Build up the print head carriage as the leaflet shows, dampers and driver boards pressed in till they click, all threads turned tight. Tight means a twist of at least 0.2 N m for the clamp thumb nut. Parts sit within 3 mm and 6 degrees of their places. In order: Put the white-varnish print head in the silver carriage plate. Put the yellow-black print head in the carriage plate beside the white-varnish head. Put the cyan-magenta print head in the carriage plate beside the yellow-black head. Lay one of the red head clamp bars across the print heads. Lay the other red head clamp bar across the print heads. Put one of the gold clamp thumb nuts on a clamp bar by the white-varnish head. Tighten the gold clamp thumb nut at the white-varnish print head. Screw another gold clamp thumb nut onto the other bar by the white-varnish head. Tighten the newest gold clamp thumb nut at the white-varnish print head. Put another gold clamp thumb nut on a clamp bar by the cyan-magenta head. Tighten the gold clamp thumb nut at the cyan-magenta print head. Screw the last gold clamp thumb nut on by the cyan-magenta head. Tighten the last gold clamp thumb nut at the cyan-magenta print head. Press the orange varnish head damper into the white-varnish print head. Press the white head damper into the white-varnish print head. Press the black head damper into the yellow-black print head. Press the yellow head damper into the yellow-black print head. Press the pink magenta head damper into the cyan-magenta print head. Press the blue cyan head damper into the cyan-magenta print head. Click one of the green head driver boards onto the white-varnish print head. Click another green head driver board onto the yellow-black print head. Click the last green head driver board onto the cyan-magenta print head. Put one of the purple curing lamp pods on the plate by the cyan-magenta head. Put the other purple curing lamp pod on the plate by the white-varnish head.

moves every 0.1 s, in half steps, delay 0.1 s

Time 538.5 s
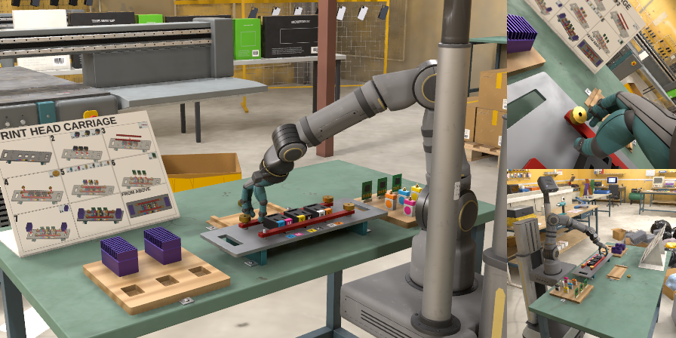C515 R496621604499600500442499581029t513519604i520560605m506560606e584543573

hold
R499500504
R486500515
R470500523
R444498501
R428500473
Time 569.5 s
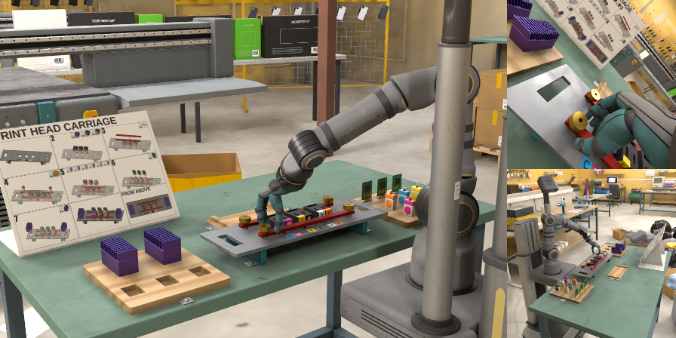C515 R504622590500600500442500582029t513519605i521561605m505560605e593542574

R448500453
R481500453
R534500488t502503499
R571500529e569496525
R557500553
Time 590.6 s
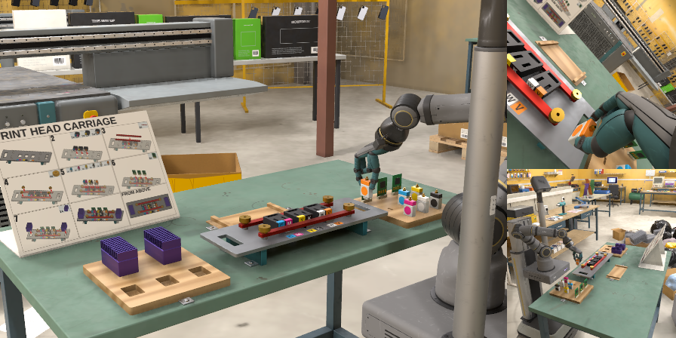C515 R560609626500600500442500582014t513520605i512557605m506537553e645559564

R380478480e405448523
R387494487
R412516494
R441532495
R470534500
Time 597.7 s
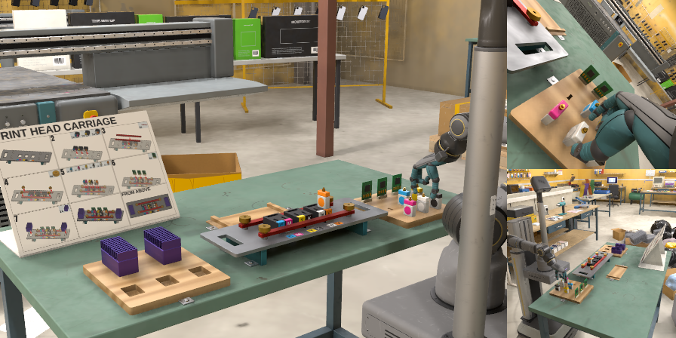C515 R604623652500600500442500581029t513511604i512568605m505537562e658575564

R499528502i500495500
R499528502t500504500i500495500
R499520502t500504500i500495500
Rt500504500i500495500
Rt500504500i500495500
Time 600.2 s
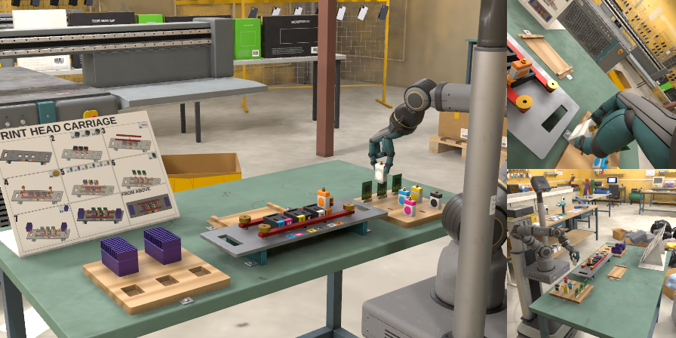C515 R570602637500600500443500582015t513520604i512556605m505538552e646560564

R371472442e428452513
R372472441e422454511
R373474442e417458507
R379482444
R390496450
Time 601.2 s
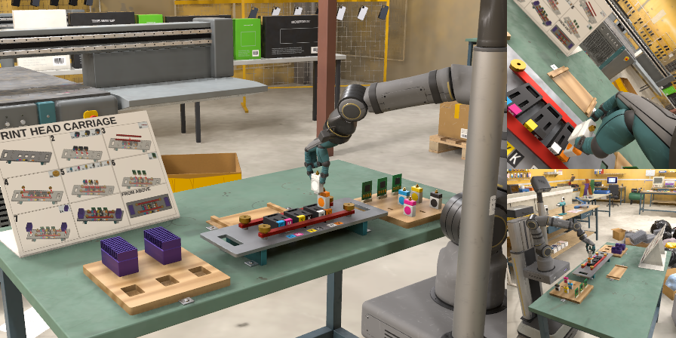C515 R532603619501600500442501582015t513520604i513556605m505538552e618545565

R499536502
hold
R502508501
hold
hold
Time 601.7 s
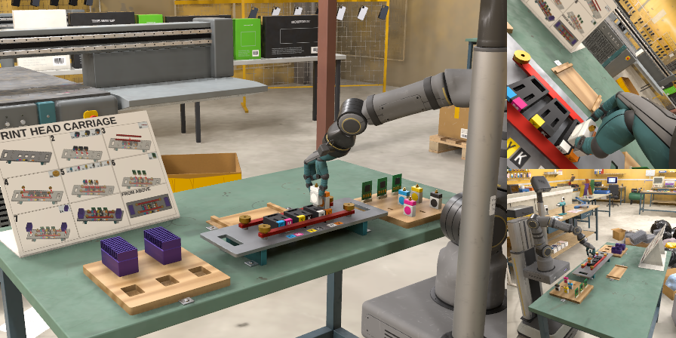C515 R531611619500600500442500581015t513520604i513556605m505538552e616545564

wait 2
R500504503498500499500
R499508504
R499510504
R500512503
R500512500
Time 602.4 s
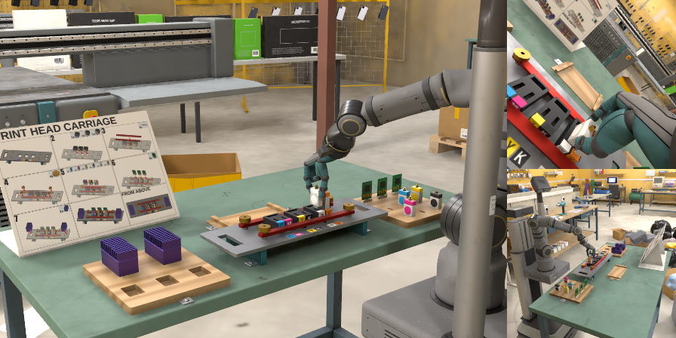C515 R531612619501600499442501582015t513520604i513556605m505538552e615545564

R500512500
hold
R500504503
hold
hold
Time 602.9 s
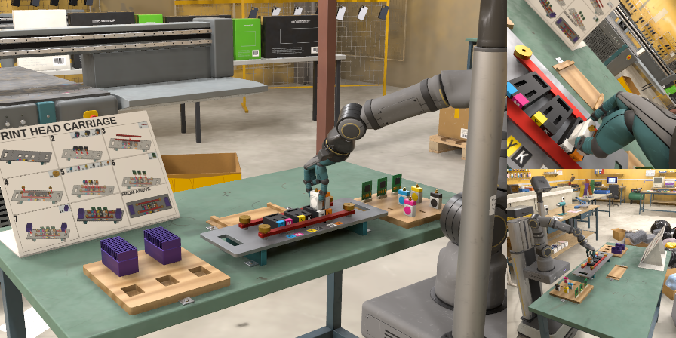C515 R531614619501600499442501581015t513520604i513556605m505538552e615544564

hold
R500502500t503534485i506468484
R500508500t504536483i507466482
R502512501t504536483
R500514503
R500518503
R500522503
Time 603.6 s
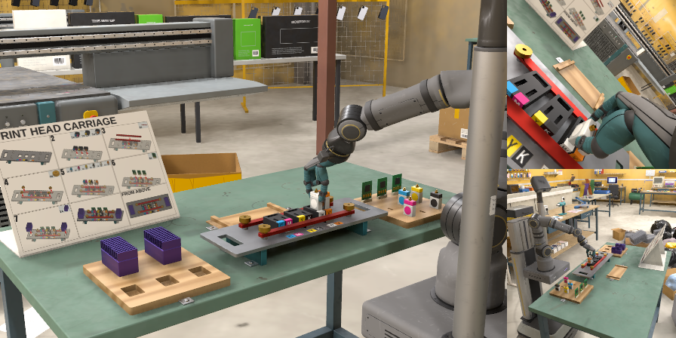C515 R531615619501600499442501581014t513521604i512557605m505538552e614544564

R502524501
hold
R498502503500500500500
R499500502498500499500
hold
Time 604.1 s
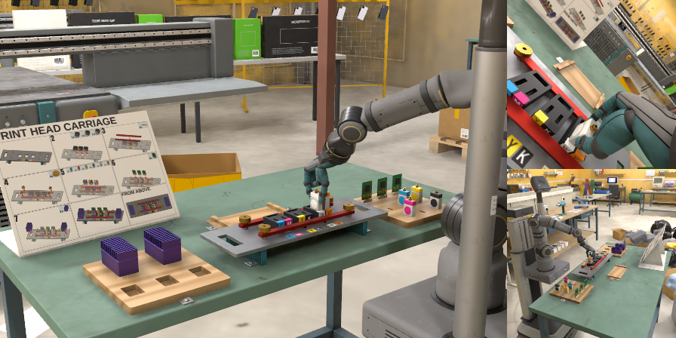C515 R531615619500600500442500581014t513521604i512556605m505538552e614544564

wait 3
Rt504532487i506470486
R502502501t501514496i502486496
Rt500499500i500501500
Rt500499500i500501500
R502486501t500499500i500501500
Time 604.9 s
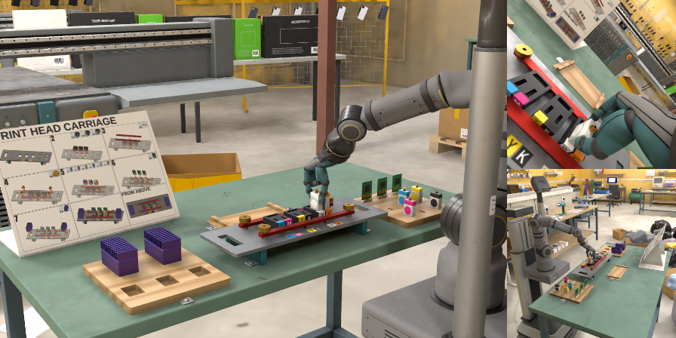C515 R531615619501600499442501581017t513519604i512558605m505538552e614544564

R503468502t500498500i500501500
R520454513t500496500i500504500
R545454524t500491500i500510500m500499504
R578468539t500493500m500500505
R604484551t500496500i501505500m500500505e588532509
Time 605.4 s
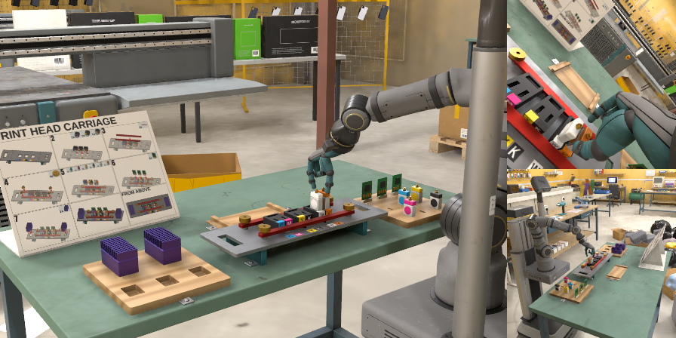C515 R535609621500600499442501581026t513513604i512565605m505537554e618545564

R621500559m500500505e595540507
R630510563m500500504e593546503
R633516566m500499504e586548495
R637518568e582550492
R638520569501500498500e574552491
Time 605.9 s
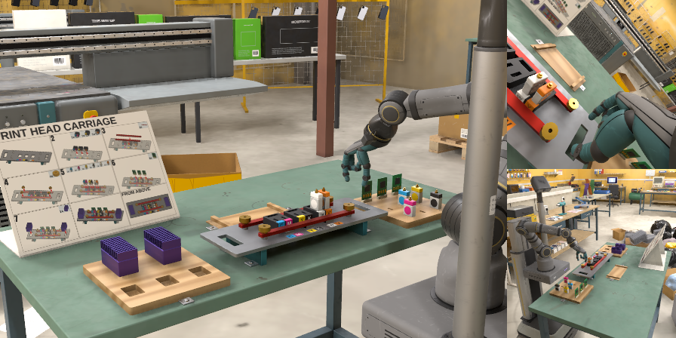C515 R559609633500600499442501581030t513510604i513568605m505537561e636553565

R639520568
R638520567t500501500
R638520567
R637522568500500500500e552556501
R637522568e548558506
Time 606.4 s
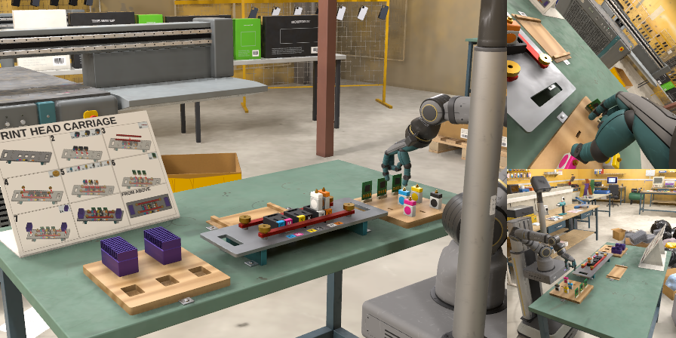C515 R586613646500600500442501581029t513511604i513568605m505536562e649563564

R632528565e542558511
R623534560501500498500e533552513
R597542548e526544512
R571546536
R540538520
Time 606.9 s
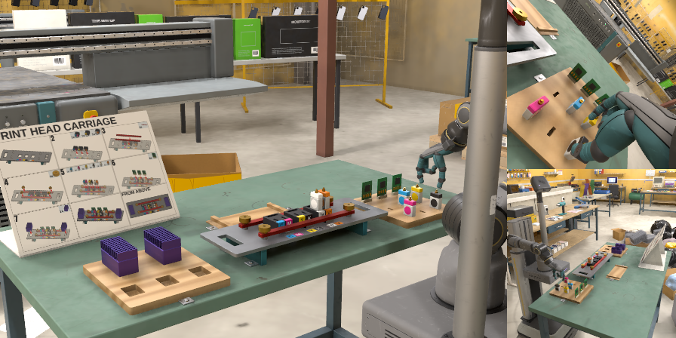C515 R610619658500600500441500581029t513511604i513568605m505536562e657574566

R520528510
hold
R502508501
hold
hold
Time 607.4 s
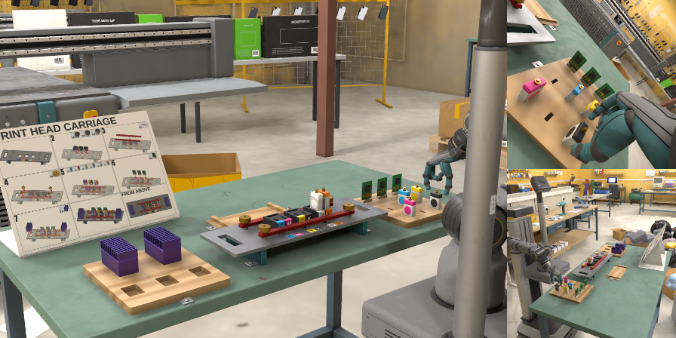C515 R614623659500600500442500581029t513511604i513568605m505536562e659577567

hold
R496510502500502500500t500503500i500497500
R496520502t500505500i500495500
R496528502
R496528502t500504500i500495500
R497520500t500504500i500495500
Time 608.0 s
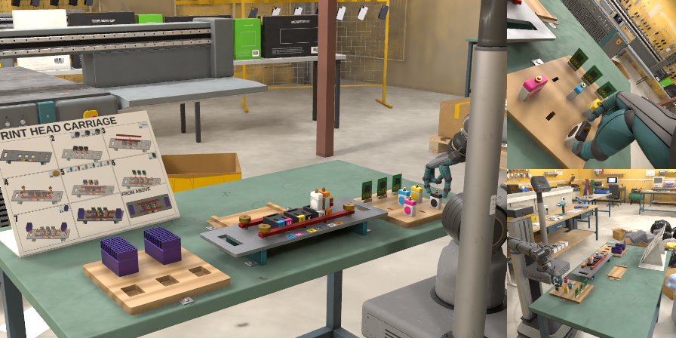C515 R614626660500600500442500582023t513515604i513564605m505536562e659577567

Ri500495500
Rt500503500i500495500
Rt500503500i500495500
Rt499500500i500499500
Rt501510498i501490497m500500499
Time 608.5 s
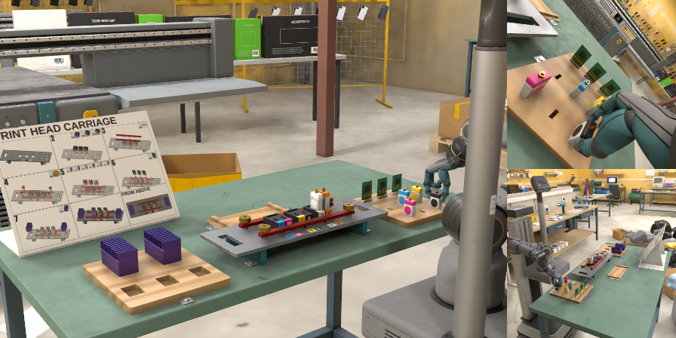C515 R613628660500600500442500582017t513518604i513558606m505536562e659577567

Rt502520495i503480493m500500497
R499498502t503526492i504475490
R499490502m500500497
R497478500t503526491i500475490m500500497
R485458494i493475489
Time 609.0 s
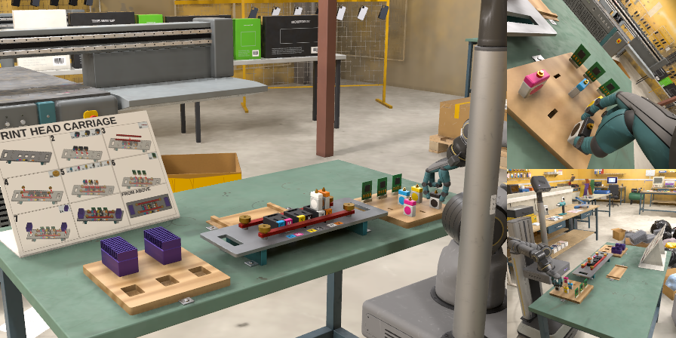C515 R614628660500600500443500582014t515520604i524556605m505536559e659577567

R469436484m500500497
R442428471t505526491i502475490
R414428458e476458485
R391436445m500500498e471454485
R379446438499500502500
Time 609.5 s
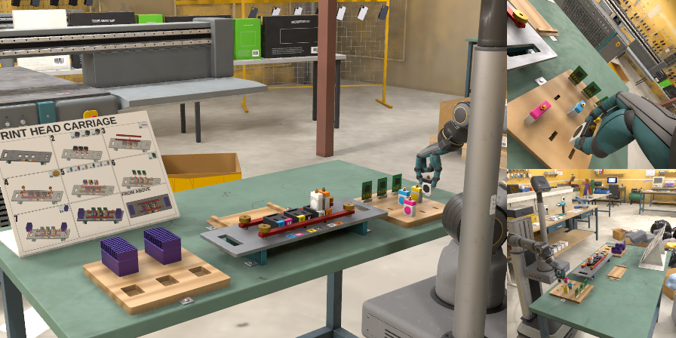C515 R606617656500600500442500582014t513520604i516556605m505537555e656572565

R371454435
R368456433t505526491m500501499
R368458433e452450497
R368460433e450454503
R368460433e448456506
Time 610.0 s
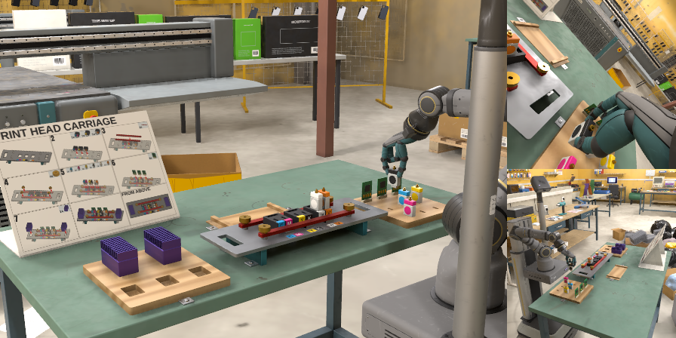C515 R582607644500600500443500582014t514520604i516556605m505537553e648562563

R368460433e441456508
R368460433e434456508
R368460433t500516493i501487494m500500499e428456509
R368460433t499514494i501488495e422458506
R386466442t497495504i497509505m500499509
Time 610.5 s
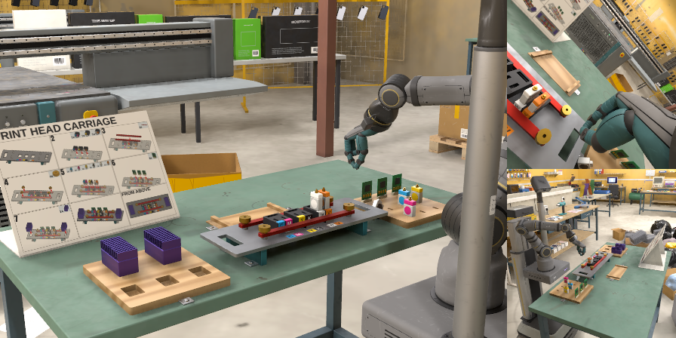C515 R556599630500600500443500582000t516534601i516541601m505538553e636553564

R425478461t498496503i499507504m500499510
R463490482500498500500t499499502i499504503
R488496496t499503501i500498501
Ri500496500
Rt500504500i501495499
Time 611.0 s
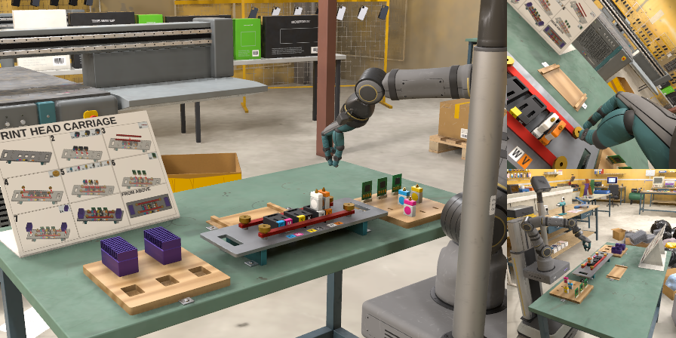C515 R541595623500600500442500582000t513533604i514547606m505536562e627548564

Rt501505498i501494498
R512506501t500499500i500501500
R528516503499500502500t500484501i499516502
R554532511495498504500t500471501i499529501
R578548519492496507500t500471500i499529500
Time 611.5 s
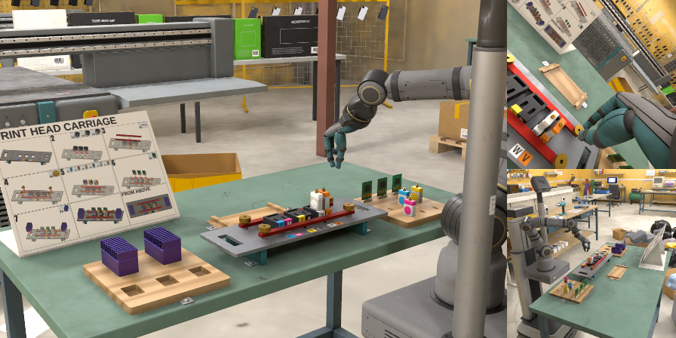C515 R544596623500600500442500581005t513527605i513552607m505537562e628548564

R594562538489494512500e580548508
R599572558486494515500e578556519
R586574585484492515500t500496499e560556543
R569572607484492515500e538554569
R546568622485492514500e518554592
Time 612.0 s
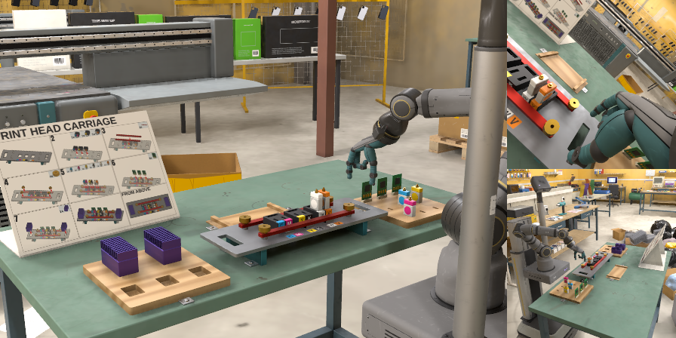C515 R561608632491599491438502579041t513503605i513576606m505537562e642557566

R530568626488492513500
R519568607490494510500
R513566582492496507500
R507570550
R502578527499500502500
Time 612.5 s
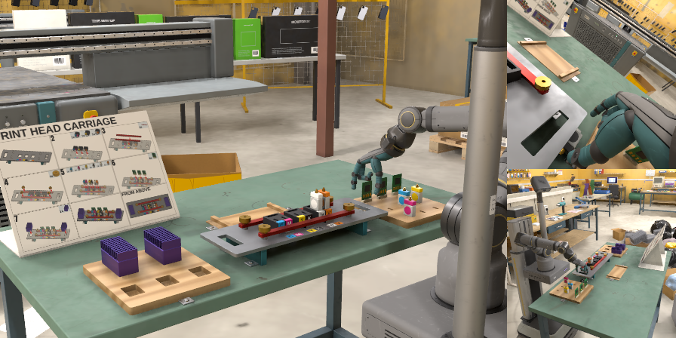C515 R566621653484597482435503576042t513502604i513577606m505537562e644568584

R500566510
R499542504
R499518502
hold
hold
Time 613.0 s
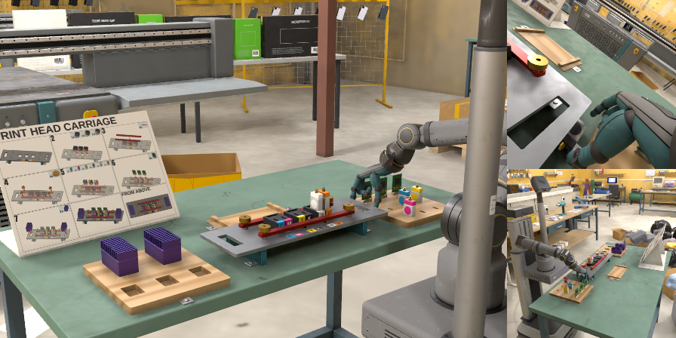C515 R566631655484597482435503576042t513502604i513577606m505537562e644572588

hold
R500502500
R498506499500500503500
R498510499
R496512499
R496514499502500501500
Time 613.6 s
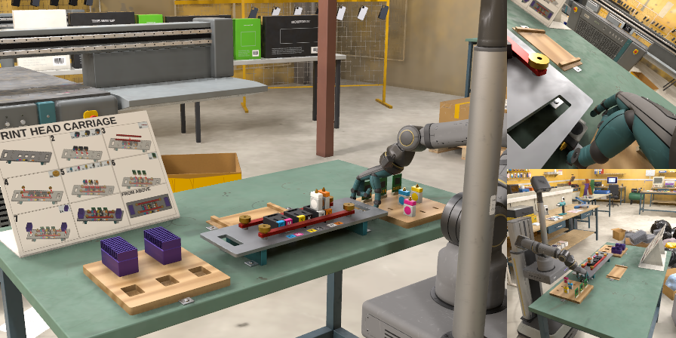C515 R566632655483597482435503576042t513502604i513577606m505537562e645572588

R496514499503500502500
R497514498
R497514498
R497514498502500501500
R498514499
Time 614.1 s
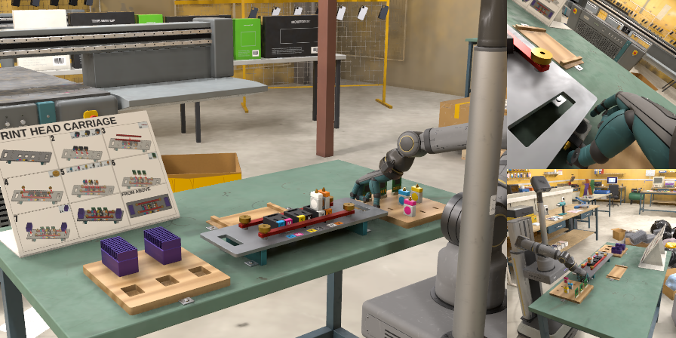C515 R565635654482597483435501576042t513502604i513577606m505537562e645572588

R500514500
hold
hold
hold
hold
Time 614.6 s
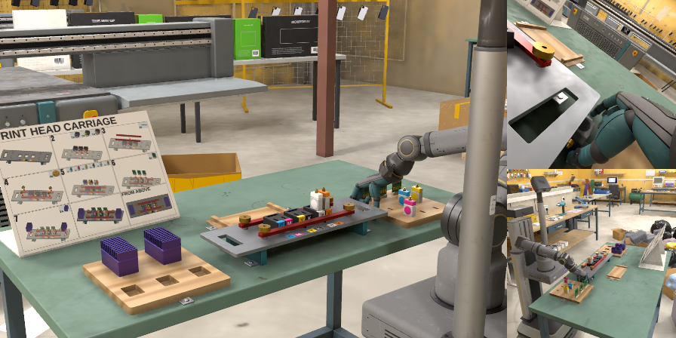C515 R565637654482597484435500576042t513502604i513576606m505537562e645573589

Rt500504500i500499499
R499498502t500506500i500498499
Ri500497500
Rt500505500i500494500
R500500500i500494500
Rt500503500
Rt500503500i500495500
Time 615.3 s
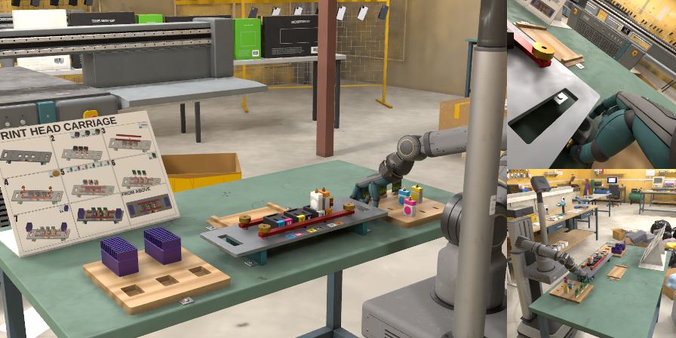C515 R565637654482597484435500576032t513509604i513570605m505537562e645573589

Rt500499500i500495500
Rt500501500i500498500
Rt501508500i501494500m500500499
Rt501514499i501490499m500500497
Rt501515498i501488498
Rt501516498i501486498m500500497
Rm500500497
hold
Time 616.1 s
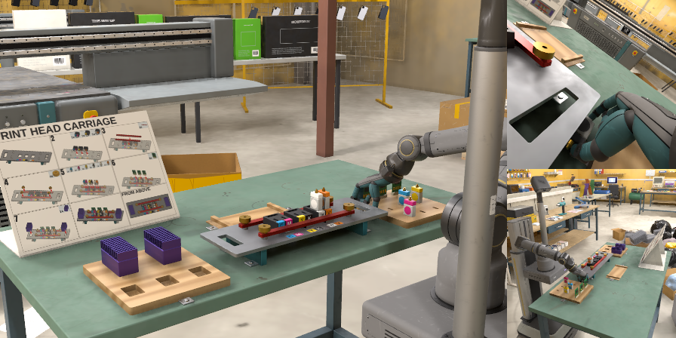C515 R565637654482597484435500576029t513510605i513566605m505537559e645573588

R499496502m500500497
R500494503
R502490504
R508488506m500500498
R511486508
R514486511
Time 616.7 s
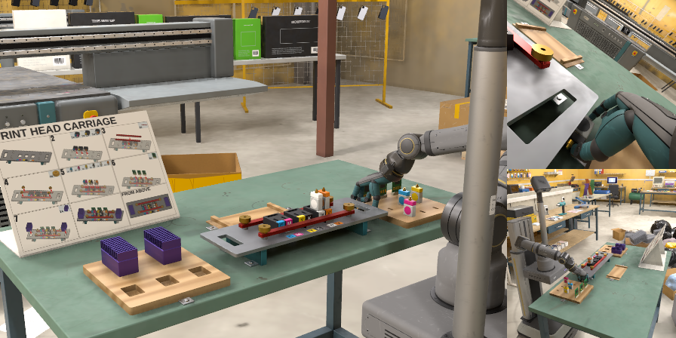C515 R565636655482597484435500576028t513511605i513566605m505537555e645573588

R514484511m500501498
R513482510
R511476508
R508472506
R506464505
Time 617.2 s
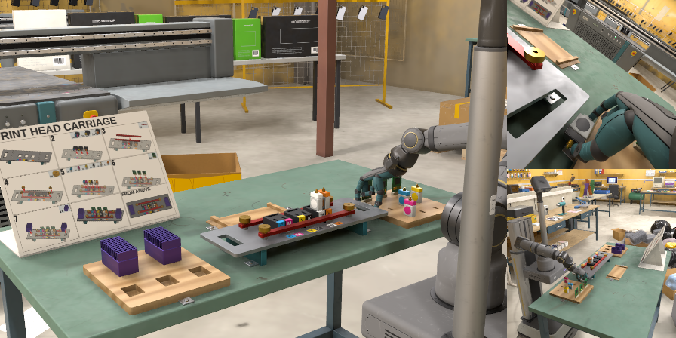C515 R568632657482597484435500576029t513511605i513566605m505538553e646573588

R503458502
R503456502
R502458497e504498491
R512458481499494502500e516504482
R526456462499488502500e531512469
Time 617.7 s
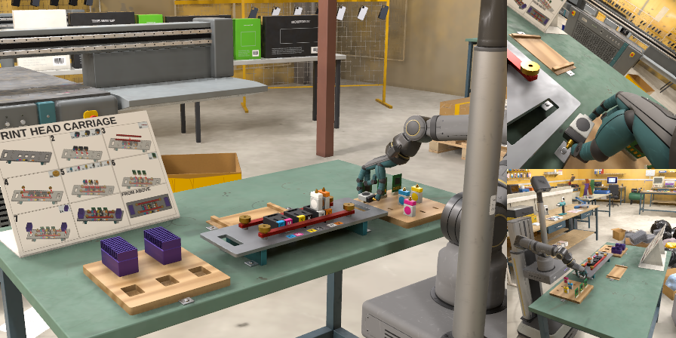C515 R569625657481597484435500576029t513511605i513566605m505538553e646572586

R547462435498478503500
R562472411498468503500
R574482395498460503500
R582490392496454502500
R594494406495450504500e546542429
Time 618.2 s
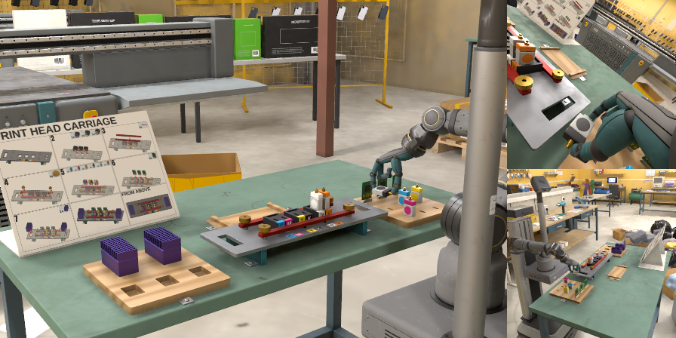C515 R578618644482597481424499565029t513511605i513566605m505538553e655577576

R602496432495448504500e528524446
R602498487494448505500e508514496
R596498542494448505500e486504552
R582502590492448504500
R570508616495450504500
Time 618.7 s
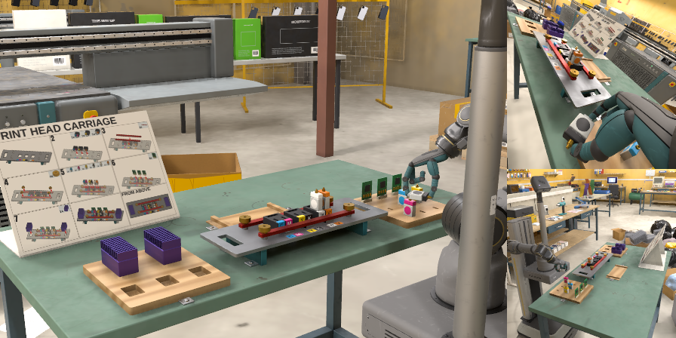C515 R597617634488596473407498537029t513511605i513566605m505538553e661582569

R557526621496454502500e428522641
R546546612496460502500e416518627
R530558583497468500500e428518596
R517560553498476499500e446518565
R509550527e469514537
